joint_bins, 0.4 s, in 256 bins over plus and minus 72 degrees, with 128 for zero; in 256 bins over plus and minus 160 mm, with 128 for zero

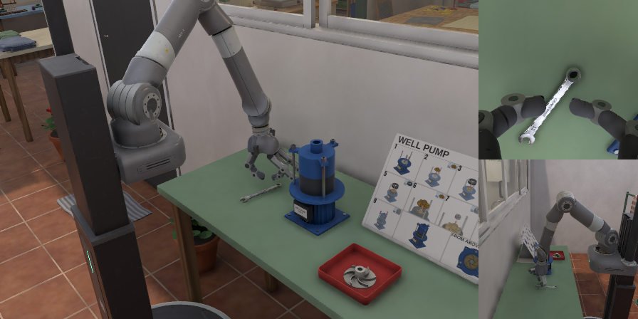R joints -28 48 -25 123 49 19 12, 496 13 43, 5 -8 -100, 52 -85 10, 27, tips 0 -27 158, 30 124 157, 0 24 160, -30 125 157. Torso joints 840. Camera -330 -1245 891, 44 78 -45, 85 -53 -8

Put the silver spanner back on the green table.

148 119 150 134 102 116 81 45 128 128 128 128 128 128 128 128 128 128 128 128 128
